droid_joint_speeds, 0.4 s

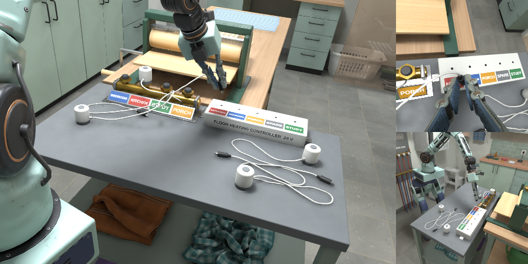R joints -34 39 -38 99 22 20 148, 677 0 151, 50 -20 -84, 28 -89 37, 13. Torso joints 363. Base. Camera -116 -367 538, 74 39 -55, 51 -86 8

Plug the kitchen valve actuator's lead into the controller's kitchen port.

[1.13, 0.00, 1.27, 0.05, 0.54, -0.71, -0.28, 1.00, 0.000, 0.000, 0.000, 0.000]
